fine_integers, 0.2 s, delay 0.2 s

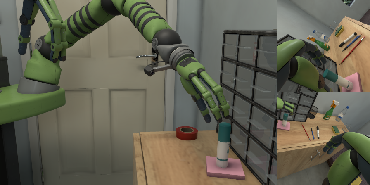R 679 -144 260, 0 0 -100, 100 0 0, 118, tips 15 -28 141, 23 110 144, 6 110 144. L 920 131 114, 56 5 -83, -64 66 -39, 89, tips 15 11 143, 24 -93 144, 7 -93 144. Camera 1189 -415 309, -65 72 -23, 74 67 0
67947,-14438,26039,-22200,-22213,38,11810,1507,-2774,14082,2316,11015,14384,617,11042,14375,92039,13143,11369,-10726,23359,-2680,8884,1462,1115,14285,2362,-9266,14424,658,-9273,14387

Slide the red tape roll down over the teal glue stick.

67962,-14481,26032,-22204,-22219,15,11810,1507,-2774,14083,2316,11015,14384,617,11042,14376,85501,18887,8756,-8942,21510,151,8978,1467,1188,14263,2359,-9314,14421,654,-9320,14388
